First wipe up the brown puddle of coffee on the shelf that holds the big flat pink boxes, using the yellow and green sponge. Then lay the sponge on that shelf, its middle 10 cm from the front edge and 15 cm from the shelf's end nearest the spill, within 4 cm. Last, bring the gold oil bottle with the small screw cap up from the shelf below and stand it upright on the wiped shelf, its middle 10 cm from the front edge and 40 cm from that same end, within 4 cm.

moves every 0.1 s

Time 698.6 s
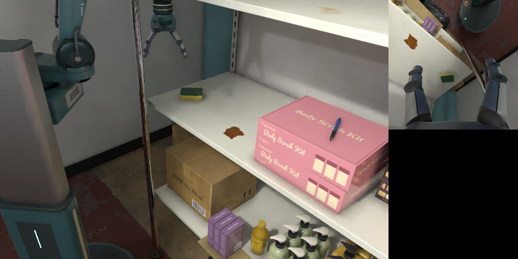C532 R480587510500600500400500509106t500437622i510562623m490562623e430518484

R499500501
R499501501
R498505501e500505500
R498510501e499511500
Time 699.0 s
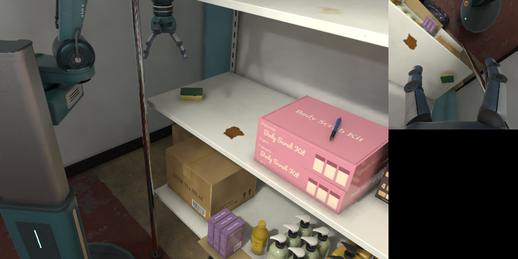C532 R480589510500600500400500509106t500437622i510562623m490562623e431518484

R499515501e499517500
R499519501e500520500
R499523501e501521500
R499525501e501521500
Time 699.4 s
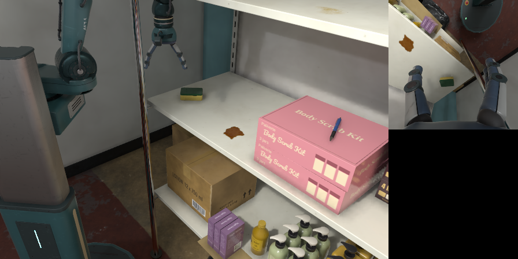C532 R480599510500600500400500509106t500437622i510562623m490562623e431527484

R498523500e500521500
R498521500e499521500
R499520501e500521500
R499520501e500521500
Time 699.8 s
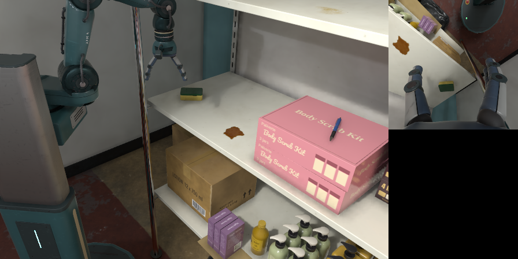C532 R480609510500600500400500509106t500437622i510562623m490562623e431536484

R499520501e500521500
R499521501e500521500
R499521501e500521500
R498521501e500521500
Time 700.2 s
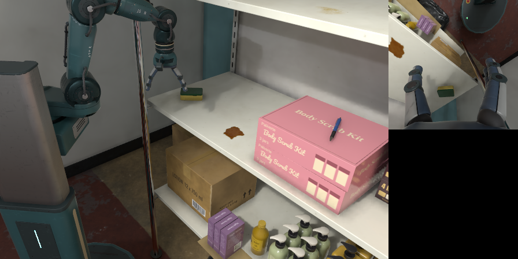C532 R480618510500600500400500509106t500437622i510562623m490562623e431545484

R498521501e500521500
R499520500e500521500
R499519500e500521500
R499519501e500521500
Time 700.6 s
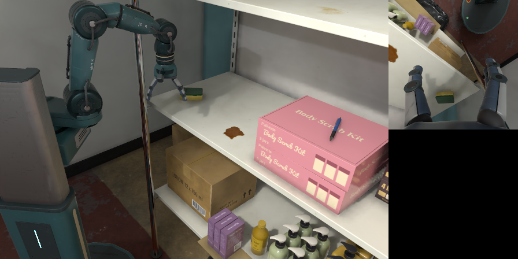C532 R480627510500600500400500509106t500437622i510562623m490562623e431555484

R499520501e500521500
R499520501e500521500
R499521501e500521500
R499519501e500521500
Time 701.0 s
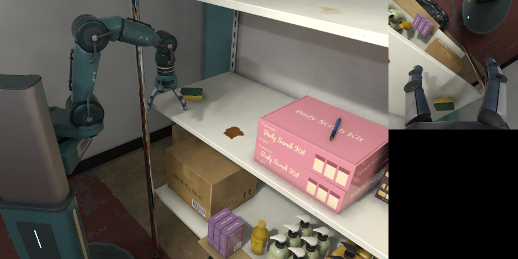C532 R480637510500600500400500509106t500437622i510562623m490562623e431564484

R499515500e498520499
R499510500e498515499
Re499507500
R499501501
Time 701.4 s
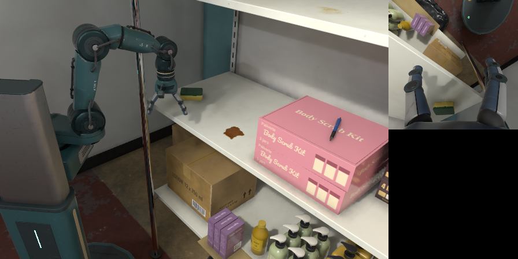C532 R480640510500600500400500509106t500437622i510562623m490562623e430571484

hold
hold
hold
R500500507499509501500
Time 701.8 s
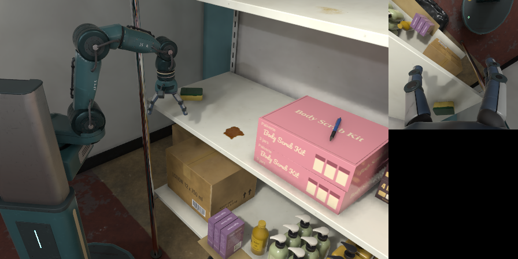C532 R480640510500600500401500511106t500437622i510562623m490562623e430570484

R503500515498519502500
R506501521497526502500
R507501523497531502500
R507500525497535503500
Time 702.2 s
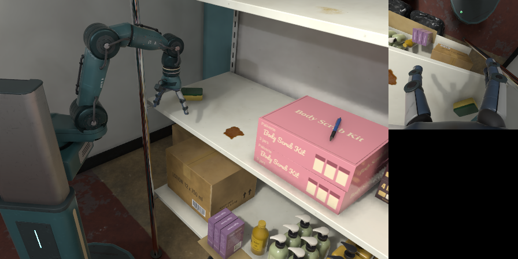C532 R483640519495600497414497551106t500437622i510562623m490562623e436572492

R507500526497536503500
R507501526496536503500
R507500525497537503500
R508500525498537504500
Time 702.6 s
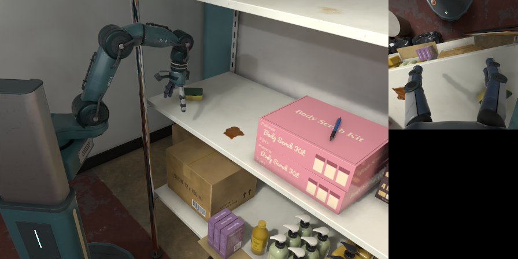C532 R486640531487599497455497589106t500437622i510562623m490562623e443576503

R508499525498536504500
R508499525499536504500
R507499526500537504500
R507499525501537504500
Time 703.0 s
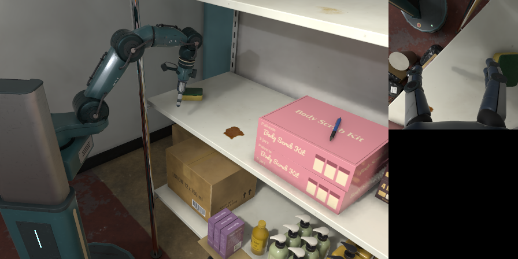C532 R490640543481598504510498599106t500437622i510562623m490562623e450582511

R507498524501536504500
R507498524502536504500
R507498524502537503500
R507498524503537503500
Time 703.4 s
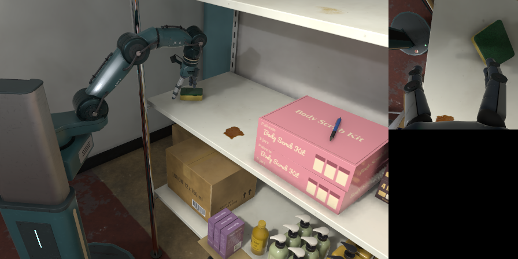C532 R493640552480597516556498583106t500437622i510562623m490562623e453586516

R507499525503536503500
R508500527504536503500
R508501529504536503500
R508503530504535503500
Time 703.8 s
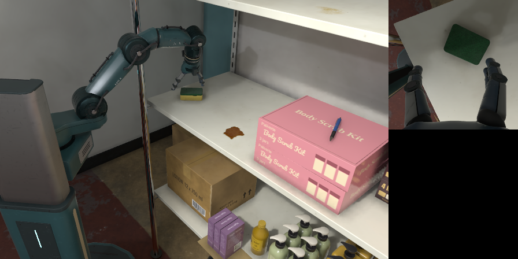C532 R498640567489594531594499535106t500437622i510562623m490562623e453587520

R508504529504533502500
R507504525503528501500
R505504520503521500500
R502502511502511499500
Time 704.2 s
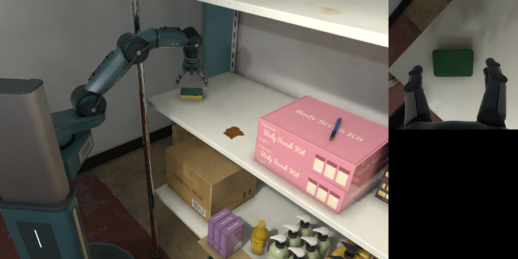C532 R501642577501593537600500498106t500437622i510562623m490562623e451589526

hold
hold
R499499498500500500500
hold
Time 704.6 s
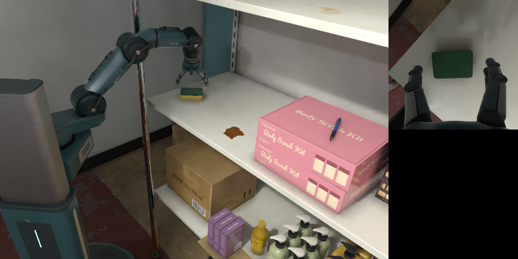C532 R501642578501593537600500497106t500437622i510562623m490562623e451588526

R499500499
R499504499
R498508499
R498512500e502500497
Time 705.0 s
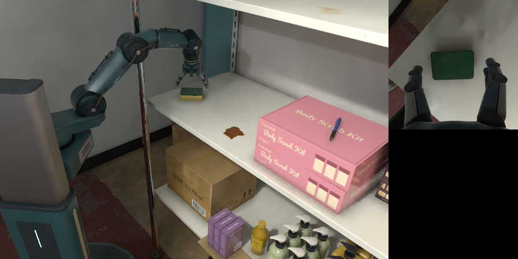C532 R501645578501593537600500497106t500437622i510562623m490562623e451589526

R498514500
R499515499
R498516500
R498514500
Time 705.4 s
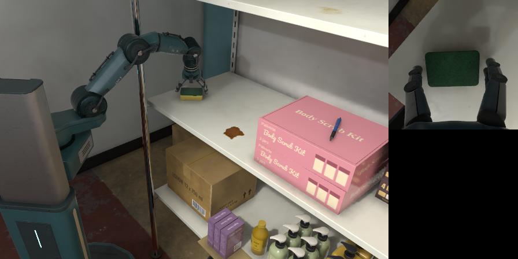C532 R501652578501593537600500497106t500437622i510562623m490562623e452589526

R498510499
hold
hold
R499499499
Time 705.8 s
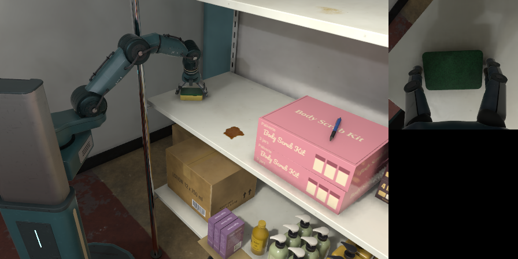C532 R500654578501593537600500497106t500437622i510562623m490562623e452589526

hold
hold
hold
hold
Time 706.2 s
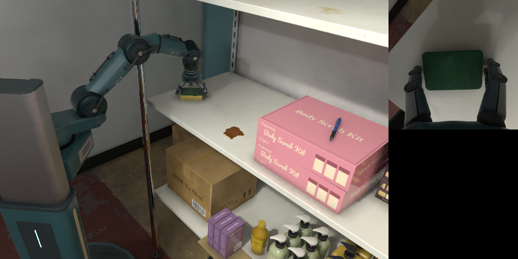C532 R501654578501593537600500497106t500437622i510562623m490562623e452590526

R498498499
hold
hold
hold
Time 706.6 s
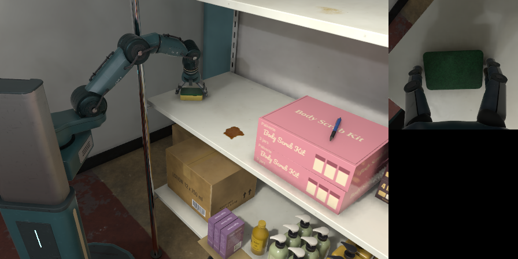C532 R500654578501593537600500497106t500437622i510562623m490562623e452589526

Rt500508500i500492500m500492500
Rt500512500i500488500m500488500
Rt500511500i500489500m500489500
Rt500509499i500490499m500490499
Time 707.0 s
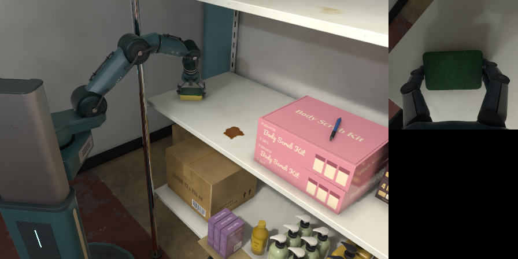C532 R500654578501593537600500497091t500446623i510552624m490552624e452589526

Rt500508500i500496500m500496500
Ri500496500m500496500
Rt500503501i500499500m500499500
Ri500494500m500494500
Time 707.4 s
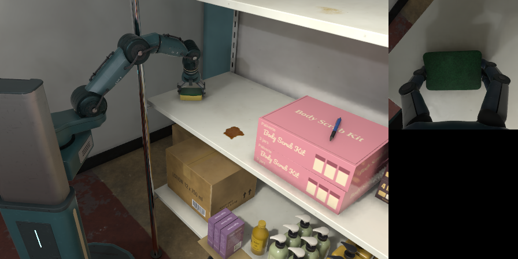C532 R500654578501593537600500497085t500450622i510549623m490550623e452589526

Rt500507502i500489501m500489501
Rt500512501i500487501m500487501
Rt500513501i500488501m500488501
Ri500490500m500490500
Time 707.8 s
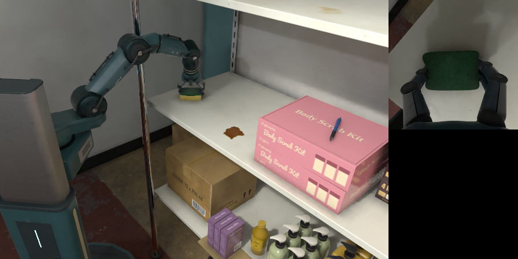C532 R500654578501593537600500497073t500455623i510542624m490542624e452589526

R499495498500501500500t500510500i500491500m500491500
R500489496500502500500t500510499i500491499m500491499
R503485491500504500500t500508499i500493499
R506483485500506500500t500505499m500494499
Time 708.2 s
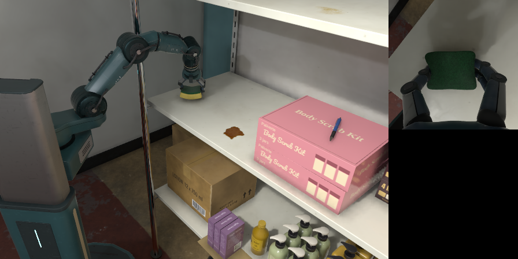C532 R502649575503593537600500492066t500458623i510538623m490538623e451588525

R510486477500510500500m500495500
R515491470500514500500t500504500i500496500
R518495465500516500500t500504500m500496500
R518499462500518500500t500504500i500497500
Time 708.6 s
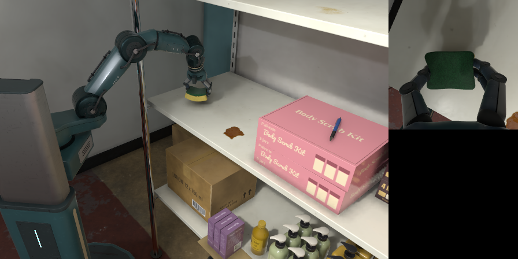C532 R508646564509593536597500474068t500456622i510537623m490538623e451585518

R518502462500518499500t500503500m500496500
R519502462500518499500i500498500m500497500
R519501462500518500500
R519501462500518500500
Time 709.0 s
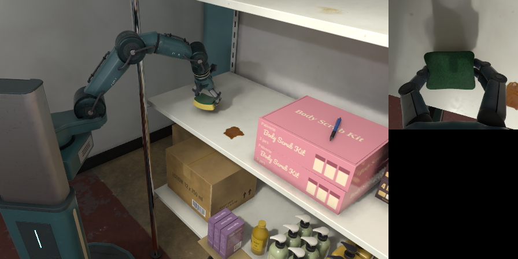C532 R518647545520593532584500446070t500454622i510538623m490539623e452583511

R519502462500518500500t500504500
R518502464499518500500
R516501468499516500500
R513501474500513499500
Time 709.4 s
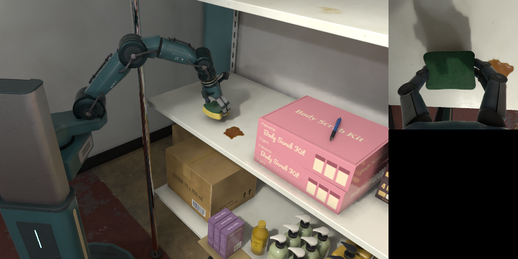C532 R527648530527593525567500426071t500453621i510539623m490539623e455584506

R508500482500508499500
R502500492500503500500
hold
R499499501
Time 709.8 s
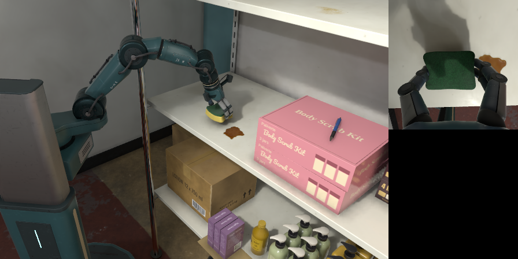C532 R528649527529593524564500423071t500453621i510539623m490539623e456584504

hold
hold
hold
hold
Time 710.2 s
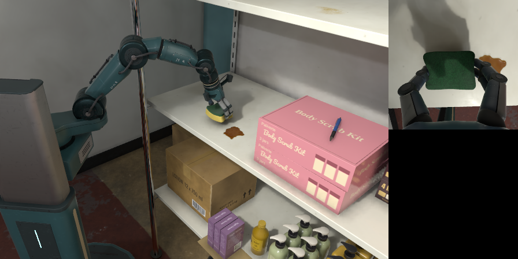C532 R528648527529593524564500423071t500453621i510539623m490539623e456584504

hold
R499500501
hold
hold
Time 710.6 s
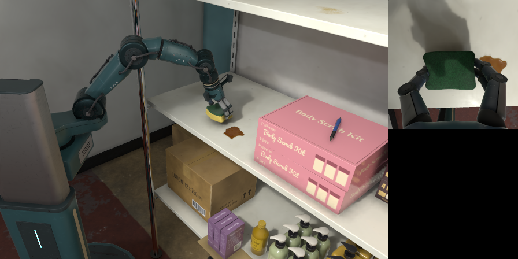C532 R528649527529593524564500423071t500453621i510539623m490539623e456585504

hold
R500503498
R503508496
R505511494
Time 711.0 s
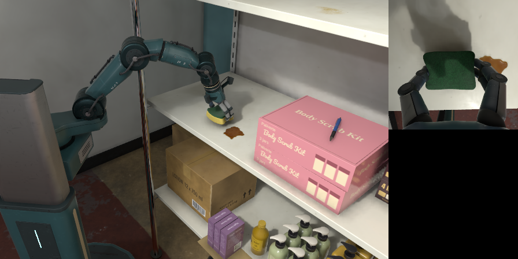C532 R529651526529593524564500423071t500453621i510539623m490539623e457585504

R507511492
R508509490
R509506488
R511504486t500505501
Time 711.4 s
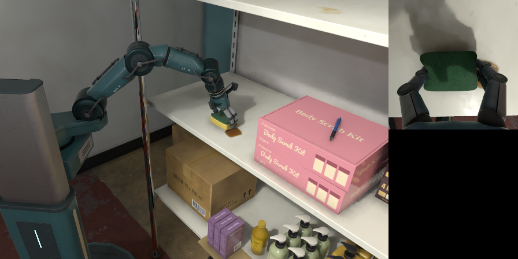C532 R534655522529593524564500423072t500452621i510539623m490539623e461589502

R512502484
R512500484m500497500
R512500484
R512500484
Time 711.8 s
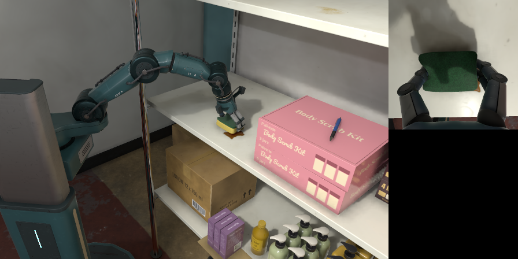C532 R539655516529593524564500423073t500451621i510539623m490539623e465593498

R512500484
R511500484
R511500484
R509499484
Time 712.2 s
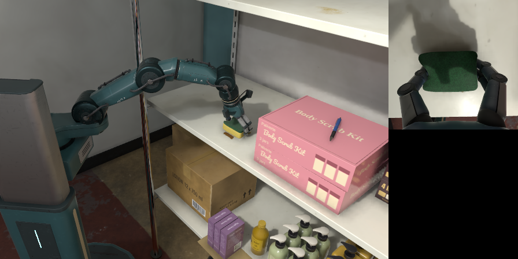C532 R545655508529593524564500423073t500451621i510539623m490539623e470599493

R506500484
R500500484
R494500486
R489500489
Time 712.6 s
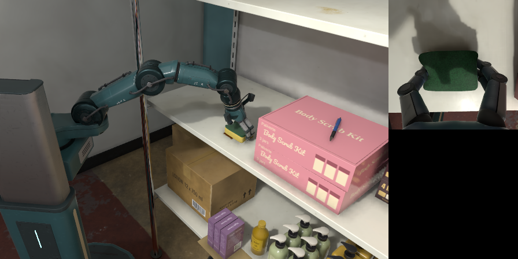C532 R544655501529593524564500423073t500451622i510539623m490539623e471599489

R485500493
R483500500
R483500506
R484499511
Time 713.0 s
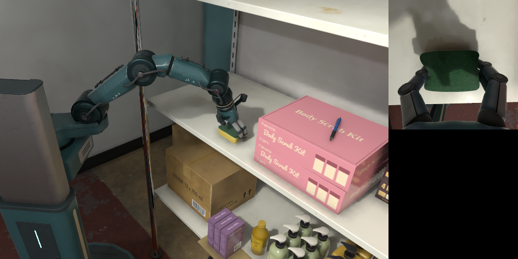C532 R538655502529593524564500423073t500452622i510540623m490540623e465592490

R486499515
R487500516
R487500516
R486500517
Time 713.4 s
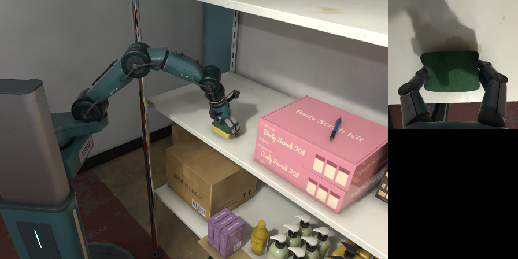C532 R532655508529593524564500423073t500453622i510540623m490540623e460587495

R486500516
R486499516
R486498517
R484496518
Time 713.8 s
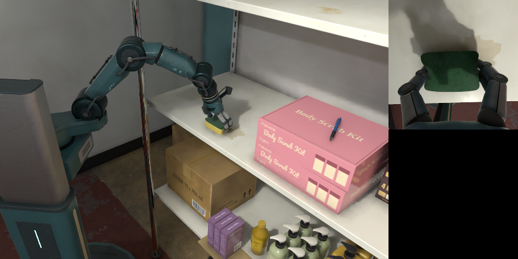C532 R526655516529593524564500423073t500452622i510540623m490540623e456584499

R482493520
R482488522
R481485522
R483486520
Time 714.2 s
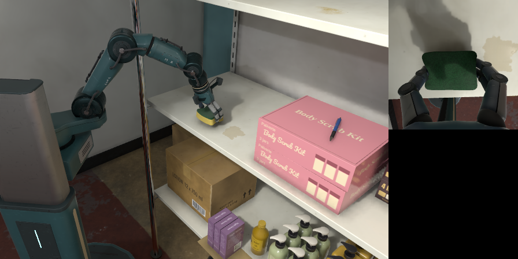C532 R518650525529593524564500423073t500452622i510540623m490540623e448579504

R486488516
R492493509
hold
hold
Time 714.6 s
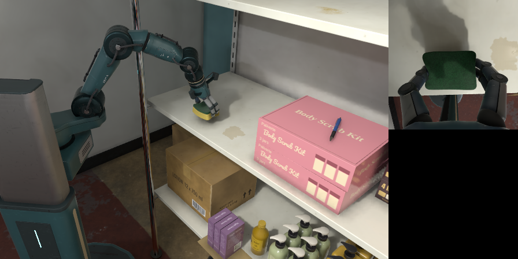C532 R516647528529593524564500423073t500452622i510540623m490540623e445578506

R499499499
hold
hold
R493499509
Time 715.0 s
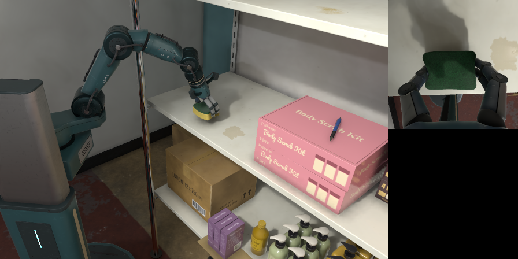C532 R515647529529593524564500423073t500453622i510540623m490540623e445578506

R487499519
R482499527
R479499532
R477499535
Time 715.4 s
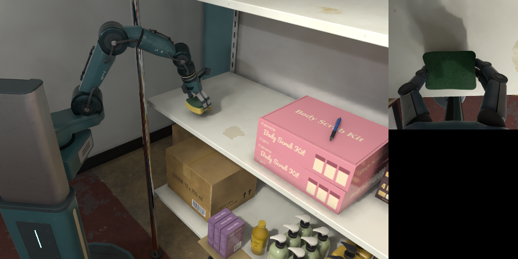C532 R508647541529593524564500423073t500453622i510540623m490540623e439576512

R477500536e486497514
R478502534
R480505529
R484508523
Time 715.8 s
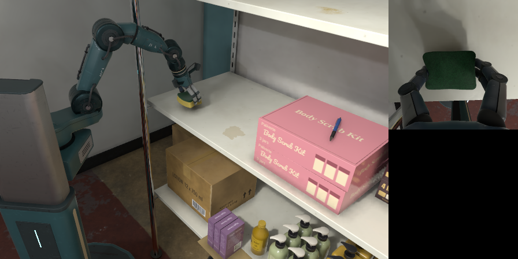C532 R499648554529593524564500423073t500453622i510540623m490540623e434575519

R488511516
R493512508
R497510503
hold
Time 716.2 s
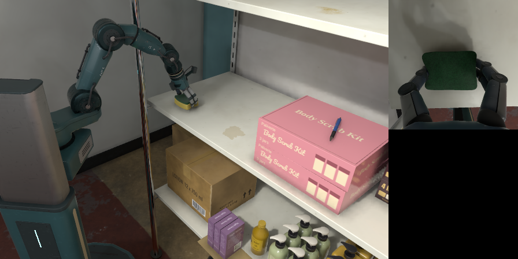C532 R496654559529593524564500423073t500453622i510540623m490540623e433576522

R499501499
hold
hold
hold
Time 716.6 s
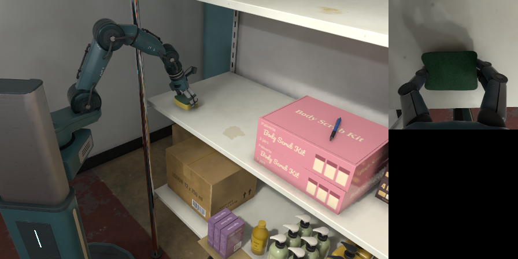C532 R496654559529593524564500423073t500453622i510540623m490540623e433576522

hold
hold
R500499499
hold
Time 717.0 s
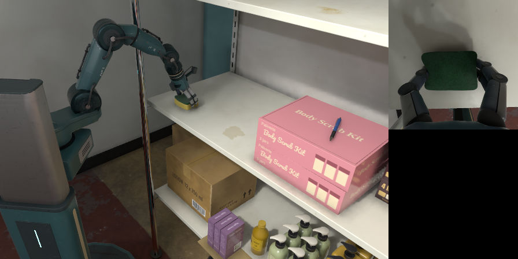C532 R496654559529593524564500423073t500453622i510540623m490540623e434576522

hold
hold
Rt500503501i500498501m500498501
Rt500496502i500508502m500507502
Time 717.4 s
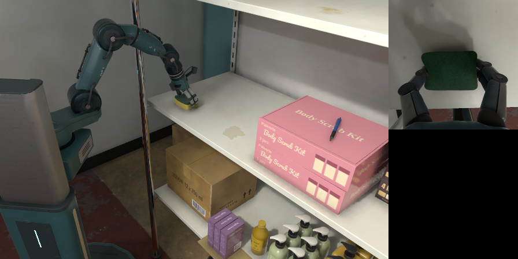C532 R496654559529593524564500423074t500452622i510540623m490540623e434576522

Rt500488501i500516501m500518501
Rt500489501i500518500m500519500
Rt500492500i500515498m500515498
Rt500493498i500508498m500506498
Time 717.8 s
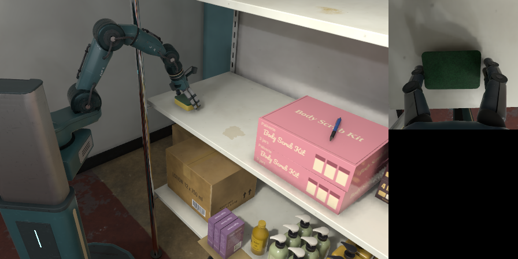C532 R496654559529593524564500423106t500439623i510560624m490562624e434576522

Ri500503499m500501499
Rt500499499
R498495498t500501500
R496487496
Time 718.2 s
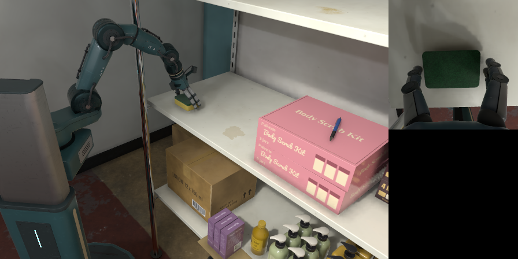C532 R496652559529593524564500423106t500437622i510562623m490562623e433576522

R496480492
R496475487
R498475478501500499500
R502480468502500498500
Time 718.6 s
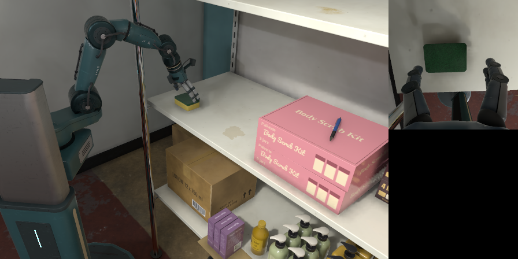C532 R495642551530592525564500423106t500437622i510562623m490562623e428573517

R506486460502500497500
R510492454502500497500
R511496450503500497500
R512498449503500497500
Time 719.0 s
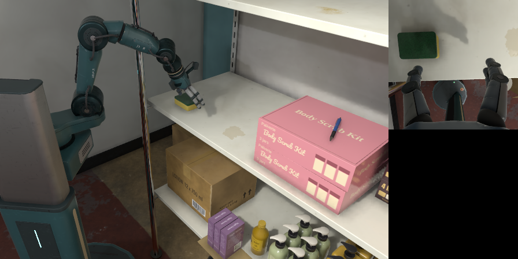C532 R500639531535589529564500423106t500437622i510562623m490562623e426571506

R512499449503500496500
R512499450503500496500
R512498450502500497500
R512498450502500497500
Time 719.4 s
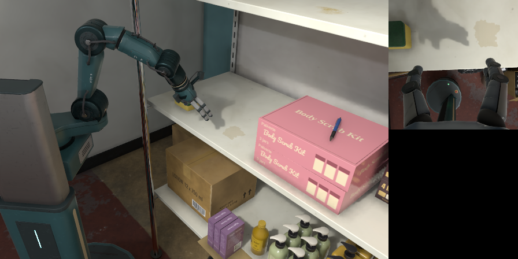C532 R506639509539586532564500423106t500437622i510562623m490562623e429570496

R512499450503500496500
R513499450504500495500
R513499451503500495500
R513499451503501495500
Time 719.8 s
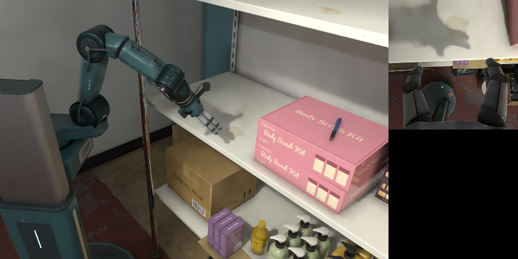C532 R513639487545582537564500423106t500437622i510562623m490562623e435571484

R513500451504501496500
R514500451504500495500
R515500453503500495500
R514500454503500495500
